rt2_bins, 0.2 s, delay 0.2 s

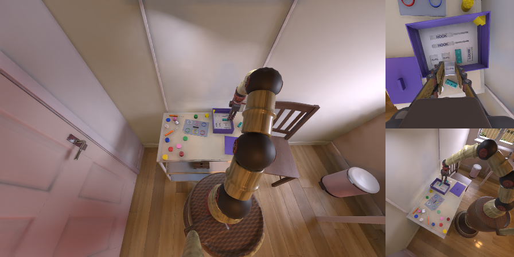R 556 -394 125, 6 1 -100, 86 -51 5, 31. Base. Camera 43 160 951, 52 -22 -83, -38 -92 0

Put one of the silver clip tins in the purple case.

0 128 128 111 128 128 129 203 128 128 128
